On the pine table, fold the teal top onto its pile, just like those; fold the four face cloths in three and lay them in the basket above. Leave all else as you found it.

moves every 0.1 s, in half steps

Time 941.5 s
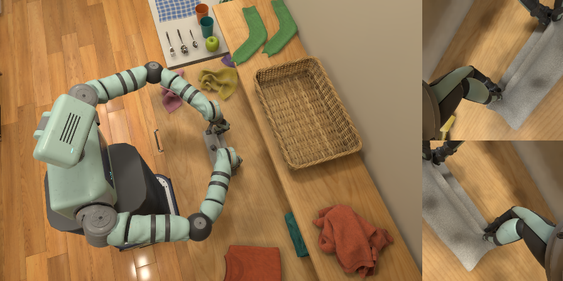C568 R509822348468593484584536542000t514531605i519543606m502541605e479755276 L497821390464593496407463491000t513469605i519458606m504458605e430760432

R508514502496502509500 L509516504500500509500
R502506501 L504508502502500505500
hold
R498498499500500500500 L497496501500500500500
L497496501
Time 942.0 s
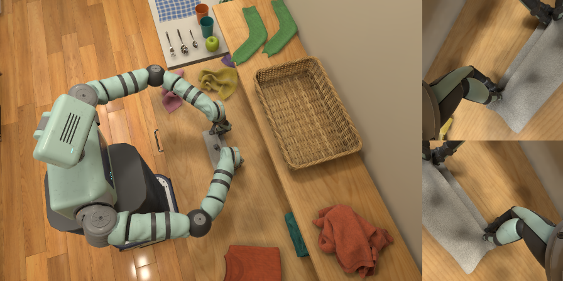C568 R511824349463591483582541540000t514531605i519543606m502541605e478757280 L498824391459591496409459490000t513469605i519458605m504458605e432761429

hold
hold
R496496498502500496500t501517493i498491496m501499498 L498498499500500496500t502481492i498509496m500501498
R496496498503500493500t499498499i499510501m500512501 L496498498502500492500t500501498i499491500m500488500
R497496497504500491500t499485500i500520500m500522501 L494498499502500490500t500515499i499483500m500479500
R495498496504500491500t499482500i499521500m501518500 L496496498501500489500t500518500i499479500m500481500e494498508
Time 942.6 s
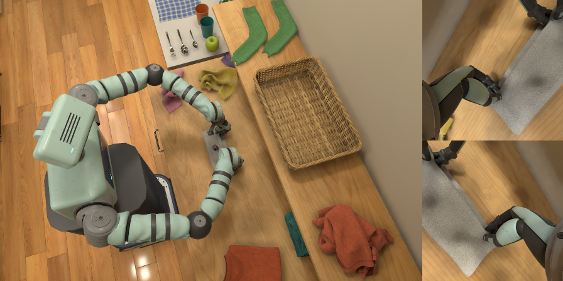C568 R511824349467593485584536541011t513528604i518551606m502552606e478757278 L498824391464593496407463490010t513472604i519451606m504447605e430762431

R495498497504500491500i499515499m502513500 L498496499501500489500t500516500i499483499m500488500
R496498498505500489500t500493500i499506499 L497498501501500487500t500507500i499492499
R498498499506500487500t500498500i500501499 L495500497501500487500t500502500
R498496499505500489500m500501500 L496498498501500487500
R496496500505500489500 L496498500501500487500
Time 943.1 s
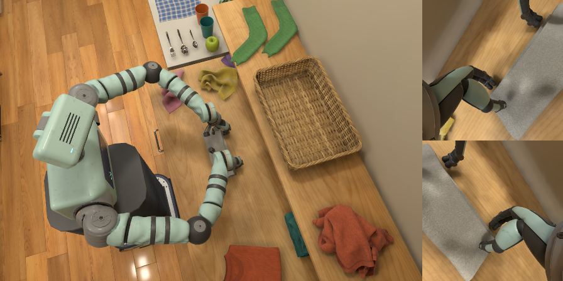C568 R511825348476597489587526542038t512513605i517565605m504564606e478757274 L498824391473596497404473490038t513486605i517435605m504435605e428762434

R494498499507500490500 L496496498501500489500
R496498498506500492500 L496496498502500492500
R499496497503500493500 L496498498502500492500
R498496499
hold
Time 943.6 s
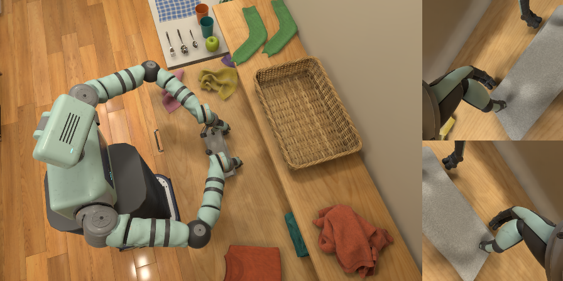C568 R511825348484598493589518543038t512514605i518565605m504565606e478758271 L498825391482598498402482490038t513486605i517435605m504435605e426763436

hold
hold
R496500498501500498500 L498500499501500498500
R496504498 L498504499500500496500
R496506498502500496500 L497506501
R496506498 L497506501501500498500
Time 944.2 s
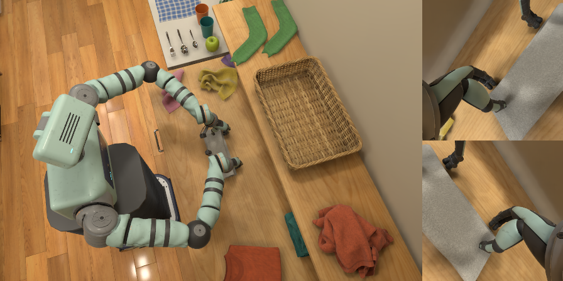C568 R510826348485599493589516543038t512514605i518565605m504565606e477759271 L498826391484599498402484490038t513486605i517435605m504435605e425764436

R496506498502500496500 L498506499502500496500
R498504499 L496504498
R498502499 L496502498
hold
hold
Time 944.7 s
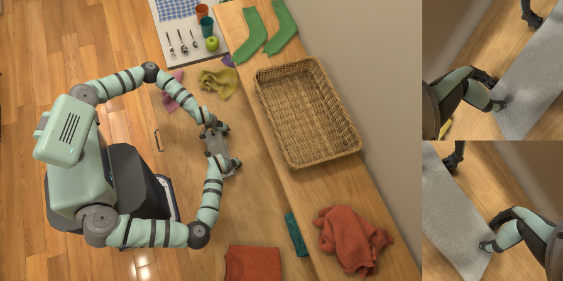C568 R510827348487599494589514543038t512513605i518565605m504565606e477760271 L498828391485599499402485489038t513486605i517435605m504435605e425765436

L498496499
Rt500504500i500498501m500497500 Lt500496500i500502501m500503500
Rt500506500i500496501m500494500 Lt500494500i500504501m500505500
Ri500495500 Li500504500m500505500
Rt500505500i500493500m500494500 Lt500495500i500506500m500505500
Rt500505500i500493500m500494500 Lt500495500i500506500m500505500
Rt500505500i500494500m500494500 Lt500495500i500505500m500505500
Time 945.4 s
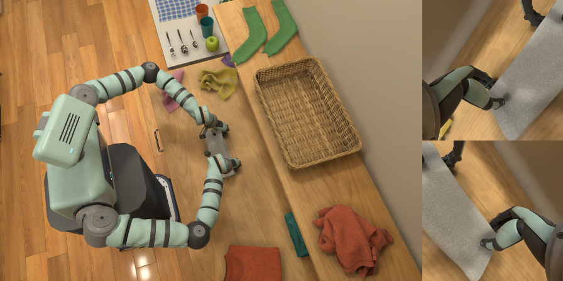C568 R510827348487599494589514543026t512519605i518558606m504558606e477760271 L498827391485599499402485489027t513481605i517441606m504441605e425765436

Rt500506500i500493500m500494500 Lt500495500i500506500m500505500
Rt500506500i500493500m500494500 Lt500495500i500506500m500505500
Rt500506499i500493499m500494499 Lt500494500i500506500m500505500
Rt500507499i500492499m500494499 Lt500493500i500507500m500506500
Rt500507499i500493499m500494499 Lt500493499i500507499m500506499
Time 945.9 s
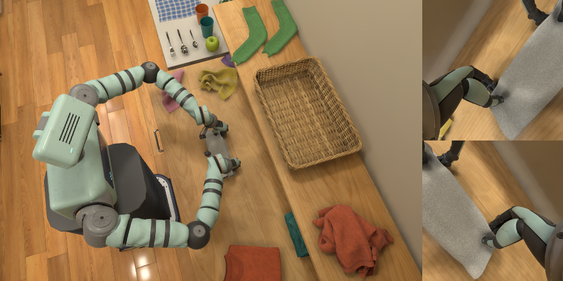C568 R510827348487599494589514543010t512525605i518548606m504548605e477760271 L498827391485599499402485489013t513475605i517449606m504449606e425765436

Ri500494500m500495500 Lt500492499i500508499m500506499
Rt501502500i500494499m500495500 Lt500492499i500507499m500506500
Ri500493498m500494499 Lt500497499i500507499
Rm500493499 Li500505499m500506500
Rt501509498i499496499m500498499 Li500502499m500507499
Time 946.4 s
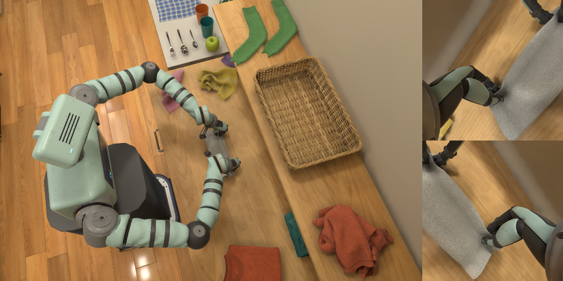C568 R510827348487599494589514543006t513524606i518543606m504542606e477760271 L498827391485599499402485489006t513474606i518456606m504455606e425765436

Rt501519494i498490496m500495497 Lm500507499
Rt503528490i498485493m500493495 Lt500489497i500506498m500503498
Rt503529488i498483492m501491495 Lt501479493i499512495m500505496
Lt502470488i498516492m501508494
Lt502470488i498517492
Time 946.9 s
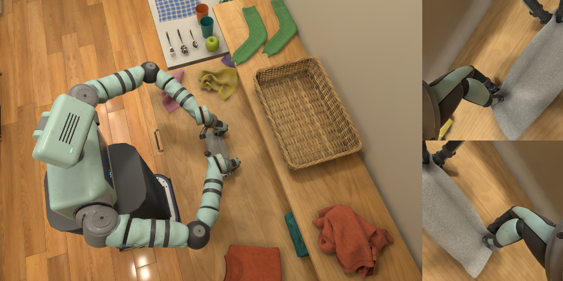C568 R510827348487599494589514543003t513527605i518542605m505543606e477760271 L498827391485599499402485489002t514473605i518459605m503457606e425765436

R498498499t503528488i498483492 Lm501509495
hold
hold
Rt503529488m499490495
hold
L499500502
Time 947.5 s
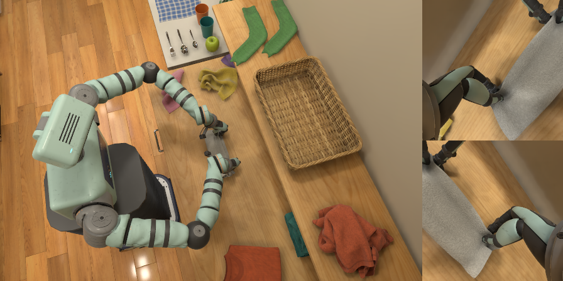C568 R510827348487599494589514543003t513527605i518542605m507542606e477760271 L498827391485599499402485489002t514473605i517459605m505457606e425765436

hold
hold
hold
hold
R500498500
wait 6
R495490497503500495500 L496490500501500494500
R493480497504498491500 L492480498501502489500
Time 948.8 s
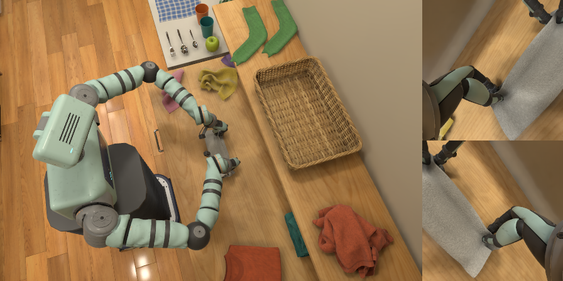C568 R510826348490599495589511544003t513527605i518542605m507542606e477760270 L498826391488599499401488490002t514473605i517459605m505457606e424765437

R491472496505498489500 L487472499501502487500
R489468495507500490500 L486468498501500487500
R487466494507500490500 L486468496501500487500
R490468493505498489500e501486483 L486468496501502487500
R491472496505498489500i498482491 L487470499501502489500
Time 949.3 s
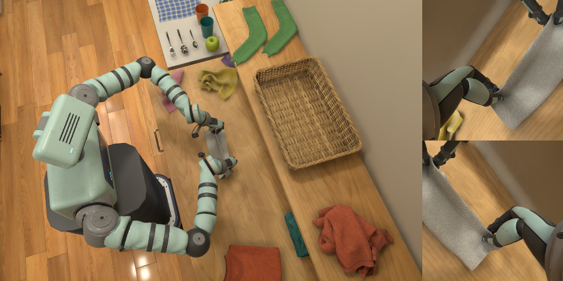C568 R508818347500600500589500545002t514527605i518542605m507543606e477757264 L495818390500600500400500491002t514472605i517459605m505457606e420764441

R491476496504498491500 L489476499500502491500
R493486497 L494486499501500494500
R496494498501500498500 L496494498
hold
hold
hold
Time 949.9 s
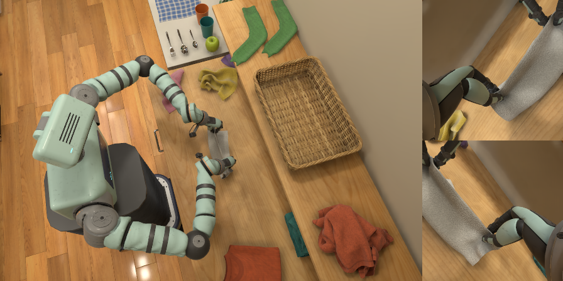C568 R507816347503600502589496545002t514527605i518542606m507543606e477757263 L494816390503600500400503491002t514472605i517458605m505457606e419763443

hold
R503504499497502505500 L502506501500500509500
R506512501495502511500 L506514501500498515500
R510518502492502512500 L508518502498498519500
R510522502493502515500 L512518503497498521500
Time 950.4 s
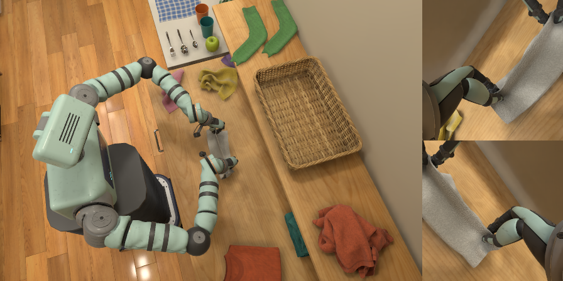C568 R509820348495600498590505544003t514527605i518542606m507543606e478757266 L496820390491600499401491490002t514472605i517459605m505457606e422763440

R508522502493500515500 L512518503497498521500
R507520503494500513500 L509520504498500519500
R505516503495500511500 L507516503500500515500
R504514502496500509500 L506512501499500513500
L504506502
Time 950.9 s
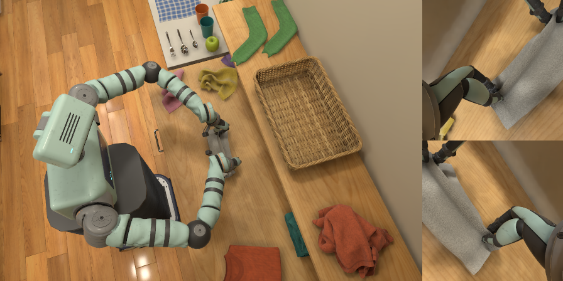C568 R511825348484599493589517543003t514527605i518542605m507542606e478758271 L498825391476597497403476490002t514473605i517459605m505457606e427763435

R498500499 L500500500501500503500
hold
hold
Lm499509495
L497496501499500497500t501481493i500507497m499501498
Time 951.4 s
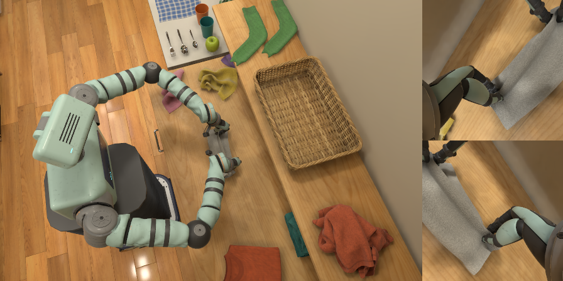C568 R511826348485599493589517543003t514527605i518542605m507542606e478758271 L498825391476597497404476489002t514473605i517459605m504457606e427763434

Lt499500498i501489501m499487500
L496498500502500496500t499514499i500479501m500481500
L496498498t498517499i499476499m500479499
L496496498499502497500t499516500i499482498m500486499
L498496499499500497500t500507500i500492499m500494500
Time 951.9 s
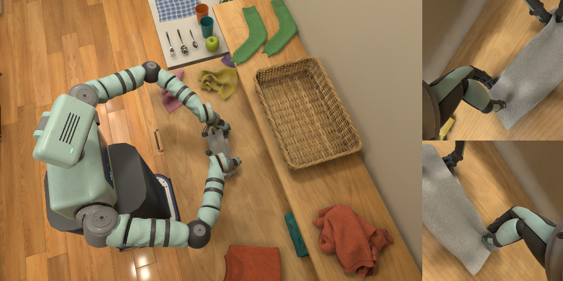C568 R511826348485599493589517543003t514527605i518542605m507542606e478758271 L498825391478598497403478490041t512488604i517434605m504434605e426763435

L498496499502500496500t500502500i500498500
L496496498502500496500
Lt500499500i500501500
L498496499499500497500
L498496499500500496500e502496501
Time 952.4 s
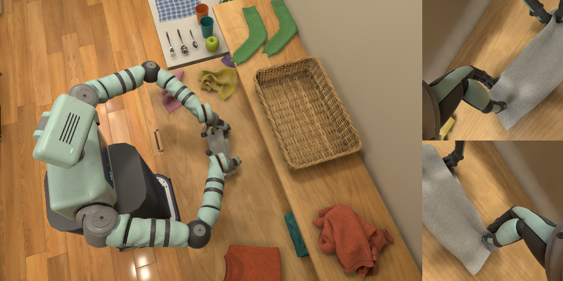C568 R511826348485599493589517543003t514527605i518542605m507542606e478758271 L498825391481598498402481490042t513488604i517433605m504433605e426764436

hold
L496496498501500498500
hold
hold
hold
L499502502t500499500i500501500m500501500
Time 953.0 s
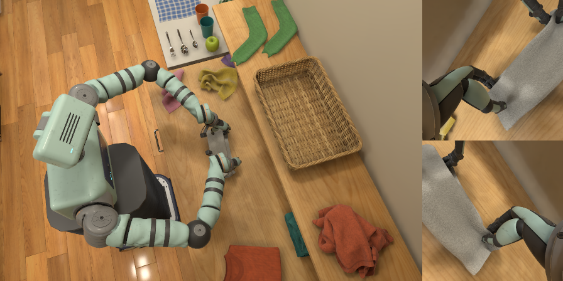C568 R511826348485599493589517543003t514527605i518542605m507542606e478759271 L498825391482598498402482489042t513488604i517433605m504433605e426763436

L499506502500498500500
L499508502500496500500
L499508502500496500500
L498506499
L498504499500498500500
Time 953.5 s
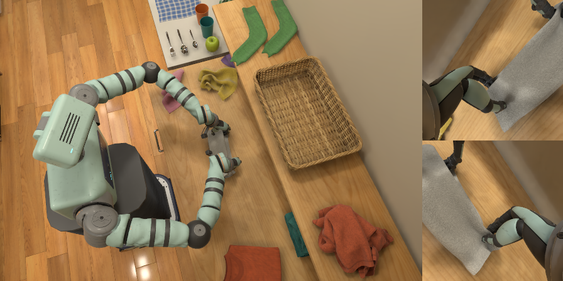C568 R511826348485599493589517543003t514527605i518542605m507542606e478759271 L498828392482598498402482487040t513487604i517434605m504434605e426764436

L497502501
hold
hold
Lt500495500i500505500m500505500
L497502501
Lm500505500
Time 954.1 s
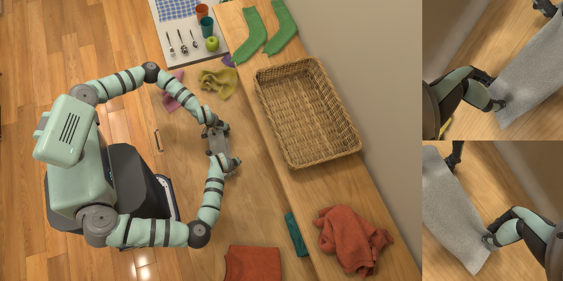C568 R511826348485599493589517543003t514527605i518542605m507542606e478759271 L498828392483598497403482486033t513484604i517438605m504439605e426765436

Lt500496500i500504500m500505500
Lt500496500i500504500m500505500
Lt500496500m500505500
Lt500495500i500504500m500505500
Lt500495500m500505500
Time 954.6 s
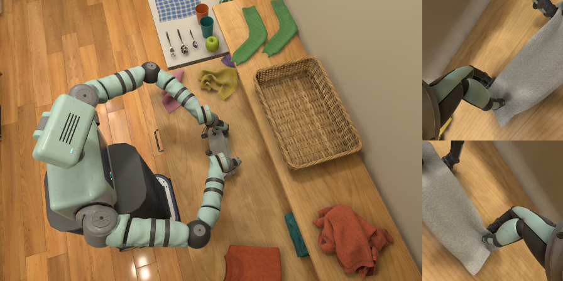C568 R511826348485599493589517543003t514527605i518542605m507542606e478759271 L498828392482598497403482486025t513482605i517442605m504445605e426765436

Lt500494500i500504500m500505500
Lt500494500i500504500m500505500
L498500499t500493500m500505500
Lt500492499i500504500m500506499
Lt500497499i500504500m500506499
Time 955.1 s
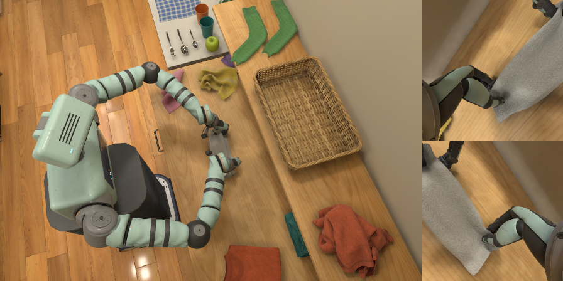C568 R511826348485599493589517543003t514527605i518542605m507542606e478759271 L498828392482598497403482486015t513477605i517447605m504452606e426765435

Li500504500m500506499
Li500505500m500505500
Li500505500m500505500
Li500506500m500506500
Li500507500m500507499
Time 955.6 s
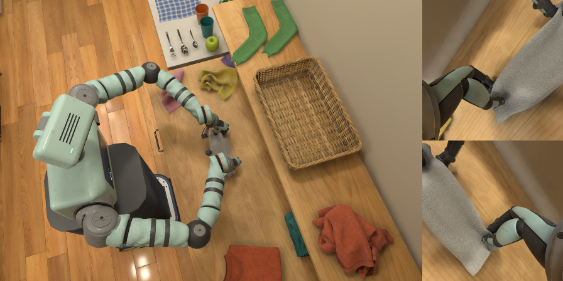C568 R511826348485599493589517543003t514527605i518542605m507542606e478759271 L498828392482598497403482486011t513479605i517453606m504457607e426765435

Li500507499
Li500508498
Lt500491498i500505498m500504498
Lt501481495i499510496m500507496
Lt502473491i498514493m501510494
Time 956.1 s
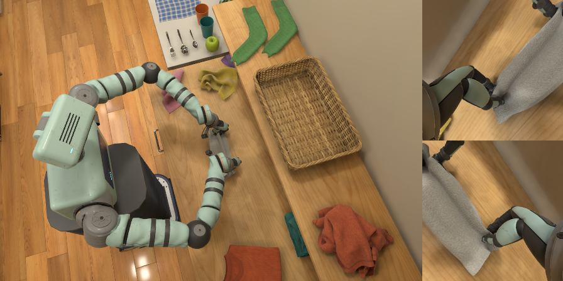C568 R511826348485599493589517543003t514527605i518542605m507542606e478759271 L498828392482598497403482486005t513479605i517460605m503461606e426765435

Lt503471490i498515493m501510494
Lt503471490
Lt503471489
Li497515492m500510494
L498500499
L496502498i497516492
hold
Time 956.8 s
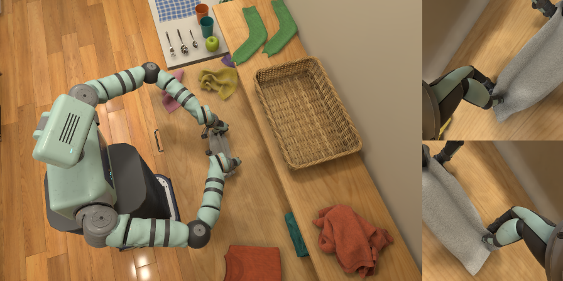C568 R511826348485599493589517543003t514527605i518542605m507542606e478759271 L498828392482598497403482486004t513477605i518460605m504460606e426765435

Lt503471489
hold
L496502500
hold
hold
L496504500
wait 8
R498492499502500496500 L494494499501500494500
R495484497504498491500 L492484498501502489500
R493480497506498487500 L492476498502502486500
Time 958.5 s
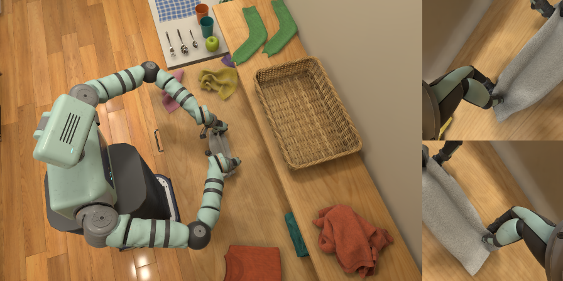C568 R510824348488599495589513544003t514527605i518542605m507542606e478758270 L498827392486599498402486487004t513477605i518460605m504460606e424765437

R493478497506498487500 L490468498502502486500
R493476497506498487500 L490466498502504486500
R493472497507500485500e500490485 L492466498503504484500
R493470497509500486500 L492464498503502484500
R493470497508498488500 L493462497500502485500
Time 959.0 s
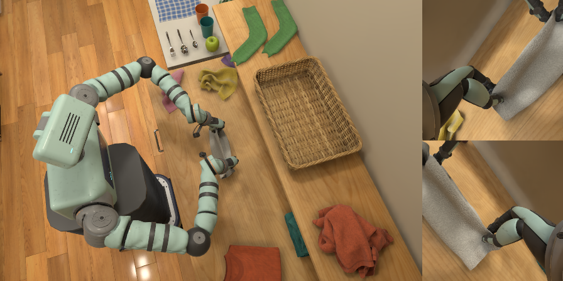C568 R510818348501600501589499545002t514527605i518542606m507543606e477756264 L496819391501600500401501489004t513476605i518459605m504460606e421763442

R492470498506498487500 L492462498500504485500
R493468497506498487500 L492464498501504487500
R493466497505498489500 L494468499501502487500
R495468497505498489500 L495470497501502487500
R495470497506500492500 L494472499501502489500
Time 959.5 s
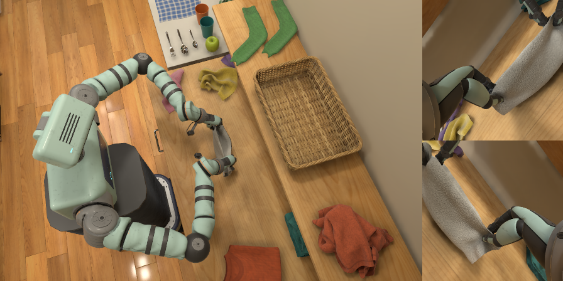C568 R509810347512599506587486546002t514527605i518542606m507543606e477755260 L495810391514599501401514492003t513475605i518459605m504459607e417761445

R495474497505500494500 L496474500502502492500
R496484498
hold
L498496499
hold
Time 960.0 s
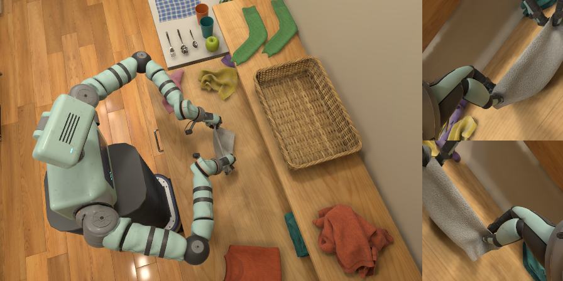C568 R508807347515599509587483546002t514528605i518542606m507543607e477754259 L495807391517599502402517493003t513475605i518459605m504459607e416761446

hold
hold
hold
L498498499
hold
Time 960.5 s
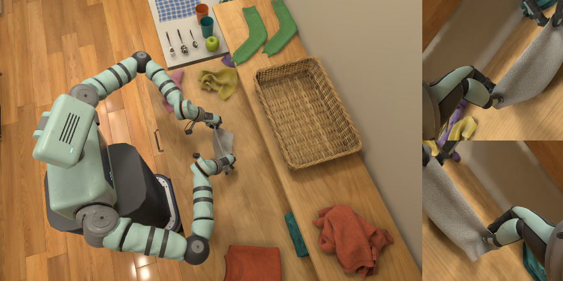C568 R508807347515599509587483546002t514528605i518542606m507543607e477754259 L495807391517599502402517493003t513475605i518459605m504459607e416761446

hold
hold
R490496498502500496500 L488498497499500497500
R485496495503500495500 L478498494500500496500
R481498493503500495500 L473498492501500494500e490502507
R478498494503500495500 L471500491501500494500
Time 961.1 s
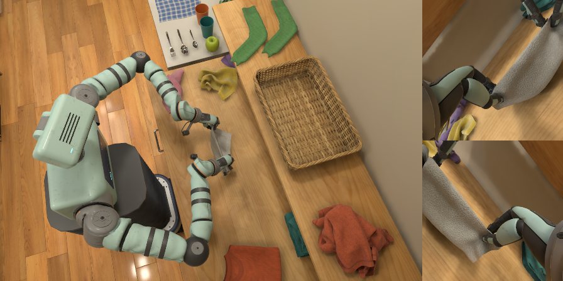C568 R506807347518598510587480546002t514528605i518542606m507543607e476755257 L492807390520598501402520493003t513475605i518459605m504459607e415761447

R479500493502500496500 L471500491500500496500
R477500492502500496500 L471500491500500496500
R477498494502500496500e498502495 L469502490500500496500
R475500493 L467502491
R475500493501500498500 L465502490501500498500
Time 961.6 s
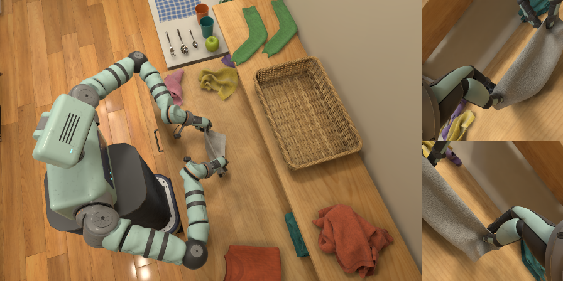C568 R500807345521597511586476545002t514528605i518542606m507543607e475757255 L484808388523597501403523493003t513475605i518459605m504459607e411764449

R473500492 L463504490
R469502490500500500500 L459504488
R467504489499500502500 L458506487
R469506490498500504500 L459506488
R476510491497500505500 L466508489
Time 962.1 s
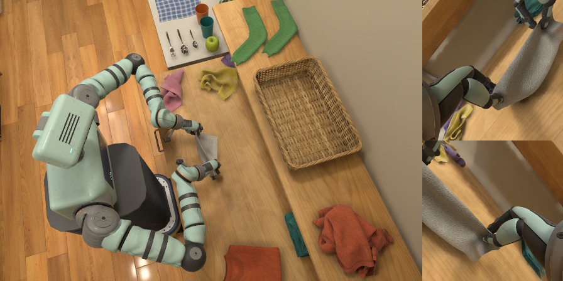C568 R492809343520597511586477545002t514528605i518542606m507543607e474760254 L473810385524597502403524493003t513475605i518459605m504459607e407768450

R486516496494500508500 L483514494499500506500e501502498
R498522499492500512500 L502520501499500513500e512492497
R510526502489500519500 L517524506499500522500
R515526505487498523500e511484520 L527522508498500528500
R519520507491500520500e510482522 L532516508498500528500
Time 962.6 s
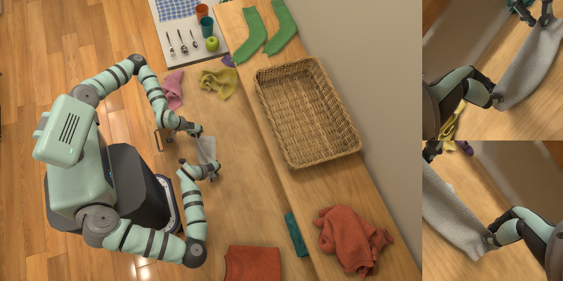C568 R492816343506600503588493547002t514527605i518542606m507543606e475759257 L474816385509600501401509493003t513475605i518459605m504459607e410767448

R522514506492502516500 L533510509498500523500
R522510506493502515500 L533506509499498517500
R523508508494502513500 L533504509498498514500
R523508508492502512500 L532506508498498514500
R523508506492500512500 L529508509499498513500
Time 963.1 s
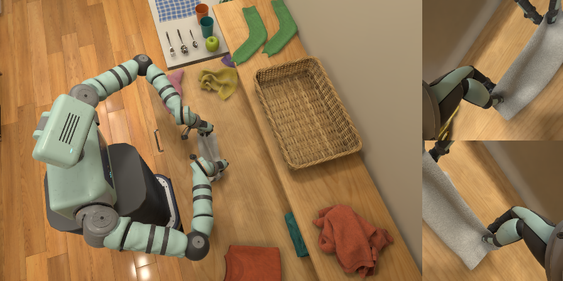C568 R498820345492600496589509545002t514527605i518542605m507543606e477757263 L483820387491600499401490492003t513476605i518459605m504460606e418763444

R522510506495500511500 L527510508499498513500
R520510505496502509500 L525508507499498513500
R519510507496502509500 L523510506499498511500
R519510507496502509500 L521510507500500509500
R517510506496502509500 L519510507500500509500
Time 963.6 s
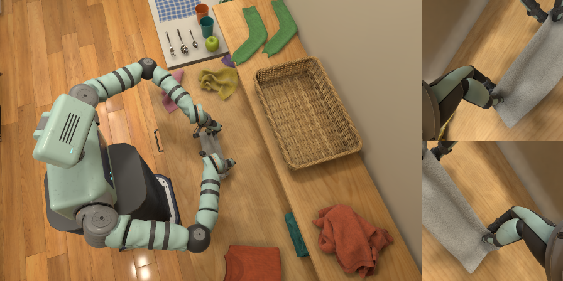C568 R504823346483598492588519544002t514527605i518542605m507542606e478757268 L490823389480598498403480490003t513476605i518460605m504460606e423763439

R514508504497500507500 L515508505499498506500
R505502503498500504500 L508502502
L503498499500500500500
R498496499 L498496499
hold
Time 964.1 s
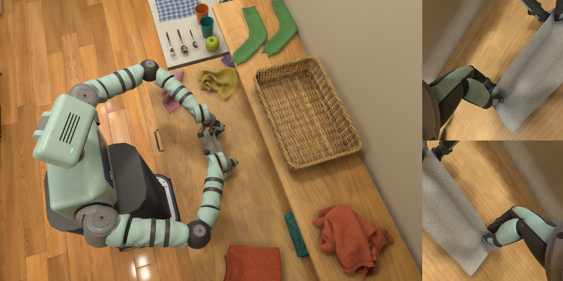C568 R506825347478597490587524543002t514527605i518542605m507542606e478758271 L493825390476597497403476490003t513476605i518460605m504460606e425763437

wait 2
Rt502528488i498483492
R499496497501500498500t501517494i499495498m497499498 Lt501483495i499505498m499499499
Rt499494500i500517502m497516501 L498496499501500498500t500504500i500482502m499479501
R498494499501500498500t499478499i500533501m498531500 L498494499502500496500t500519500i501467501m500471500
R498494499502500496500t499474499i500532499m498526499 Lt500523499i500471499m501469498
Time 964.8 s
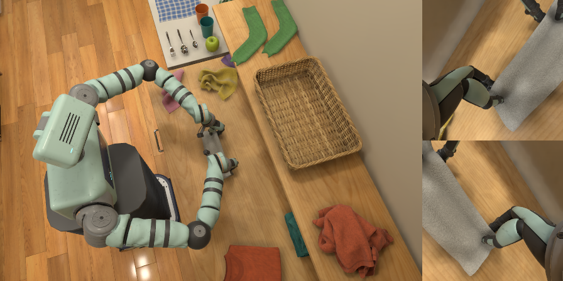C568 R506825347479597490587523543022t513521605i517555608m505557607e478758270 L493824390477597498403477490024t513480605i519445607m503443607e424763438

R498494499502500496500t500480499i500521497m499517498 L498496499500500496500t500518499i499478498m501481498
R498496499502500496500t500492499m499508499 Lt499508499i499491499
R498494499502500496500 L498494499500500496500m500498500
R498494499502500496500
L498496499502500496500
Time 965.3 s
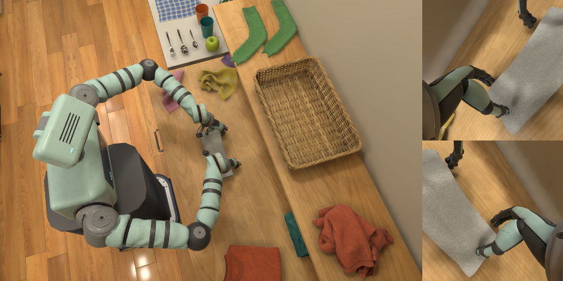C568 R507824347483598492588519543060t513503604i518576605m503575605e478758269 L493824390481598498402480490060t512497604i518424606m504424605e423764438

R498496499502500496500i500499500 L498496499
R498494499 L498494499500500496500
R496494498502500496500
L496496498499500497500
R498496499501500498500 L498496499502500496500
